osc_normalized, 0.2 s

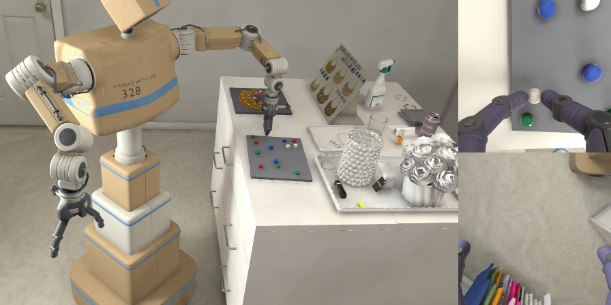R 405 -525 176, 0 0 -100, 0 100 0, 126, tips 0 -74 146, 0 74 147. L 351 486 59, 0 0 -100, 71 -71 0, 11, tips 0 14 146, 0 -14 146. Base. Camera 1188 -994 1071, -47 68 -56, 78 62 9

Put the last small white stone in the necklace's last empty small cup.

[-0.001, 0.003, 0.002, 0.000, 0.000, 0.000, -1.00, 0.000, 0.000, 0.000, 0.000, 0.000, 0.000, -0.155, 0.237, 0.004, -0.003, 0.000, 0.155, 1.00, 0.000, 0.000, 0.000, 0.000, 0.000, 0.000, 0.000, 0.000, 0.000]
